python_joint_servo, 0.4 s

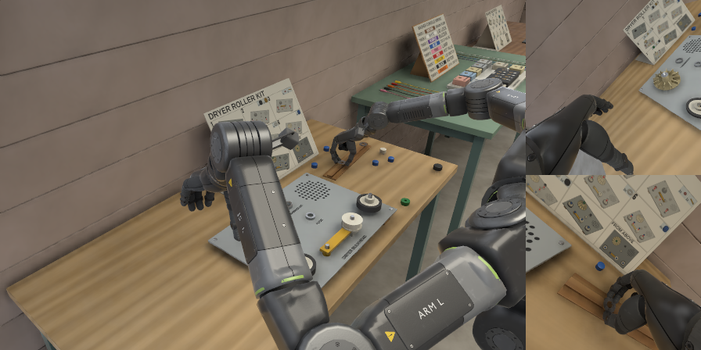R joints 78 49 -101 63 79 -33 19, 619 -380 25, 0 0 -100, 100 8 0, 22, tips 15 27 124, 23 65 125, 7 63 125, -10 40 64, -21 39 57. L joints 58 73 -28 109 81 -86 14, 439 379 304, 0 0 -100, -97 25 0, 96, tips 15 12 123, 21 -106 124, 4 -106 125, -13 -107 122, -28 -104 102. Torso joints 361. Base. Camera -23 797 774, 56 -65 -52, -76 -65 -1
right.servo_j([1.362, 0.851, -1.754, 1.105, 1.386, -0.570, 0.324])
right.gripper.move(0.022)
right.move_thumb(0.015, 0.027, 0.124)
right.move_index(0.023, 0.065, 0.125)
right.move_middle(0.007, 0.063, 0.125)
right.move_ring(-0.010, 0.040, 0.064)
right.move_little(-0.021, 0.039, 0.057)
left.servo_j([1.007, 1.276, -0.488, 1.895, 1.417, -1.500, 0.244])
left.gripper.move(0.096)
left.move_thumb(0.015, 0.012, 0.123)
left.move_index(0.021, -0.106, 0.124)
left.move_middle(0.004, -0.106, 0.125)
left.move_ring(-0.013, -0.107, 0.122)
left.move_little(-0.028, -0.104, 0.102)
torso.move(0.361)
base.move(0.000, 0.000, 0.000)

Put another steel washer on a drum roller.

right.servo_j([1.462, 0.959, -1.818, 1.400, 1.225, -0.625, 0.532])
right.gripper.move(0.006)
right.move_thumb(0.015, 0.039, 0.121)
right.move_index(0.023, 0.059, 0.124)
right.move_middle(0.005, 0.056, 0.122)
right.move_ring(-0.010, 0.041, 0.059)
right.move_little(-0.021, 0.040, 0.054)
left.servo_j([1.009, 1.277, -0.486, 1.896, 1.419, -1.502, 0.245])
